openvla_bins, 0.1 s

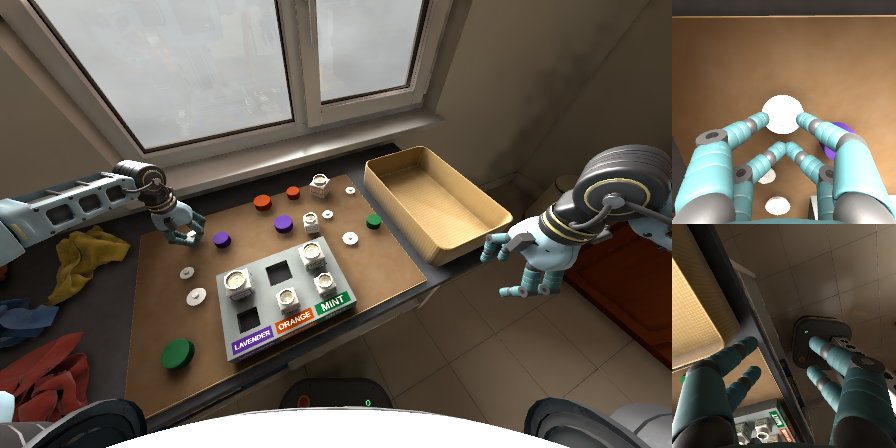R 321 92 425, 0 63 78, 9 77 -63, 53, tips 19 -35 131, 19 34 131, -19 34 131, -19 -34 131. L -418 40 652, 0 63 78, 91 -32 26, 27, tips 19 20 131, 19 -23 131, -19 -4 131, -19 8 131. Base. Head 0 51. Camera 582, 0 -63 -78

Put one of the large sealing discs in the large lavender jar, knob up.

128 128 128 128 128 128 122 128 128 128 128 128 128 128 128 128 128 128 128 142 131 112 128 128 128 27 128 128 128 128 128 128 128 128 128 128 128 128 128 128 128 128 128
